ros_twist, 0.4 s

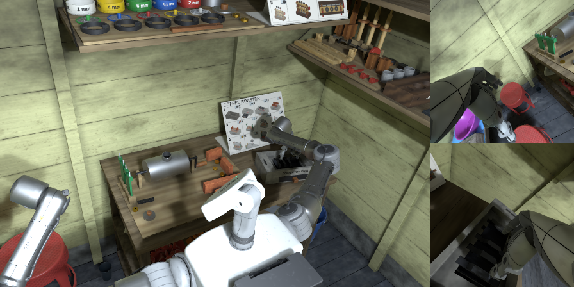R 619 -701 107, 1 8 -100, -23 -97 -8, 56, tips 10 1 134, 16 100 137, 6 47 80, -11 44 71. L 483 469 322, 0 0 -100, -100 0 0, 104, tips 9 10 133, 25 -112 135, 7 -113 135, -11 -113 131. Base. Camera -444 415 1202, 70 -43 -58, -48 -88 7

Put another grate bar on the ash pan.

right_twist: {linear: {x: -0.018, y: 0.065, z: 0.034}, angular: {x: -0.10, y: 0.02, z: 0.43}}
right_gripper: {position: 0.037}
right_thumb: {thumb_x: 0.005, thumb_y: 0.031, thumb_z: 0.000}
right_index: {index_x: 0.000, index_y: -0.025, index_z: -0.001}
right_middle: {middle_x: 0.000, middle_y: 0.000, middle_z: 0.000}
right_ring: {ring_x: 0.000, ring_y: 0.000, ring_z: 0.000}
left_twist: {linear: {x: 0.000, y: 0.000, z: 0.000}, angular: {x: 0.00, y: 0.00, z: 0.00}}
left_gripper: {position: 0.104}
left_thumb: {thumb_x: 0.000, thumb_y: 0.000, thumb_z: 0.000}
left_index: {index_x: 0.000, index_y: 0.000, index_z: 0.000}
left_middle: {middle_x: 0.000, middle_y: 0.000, middle_z: 0.000}
left_ring: {ring_x: 0.000, ring_y: 0.000, ring_z: 0.000}
cmd_vel: {linear: {x: 0.000, y: 0.000}, angular: {z: 0.000}}
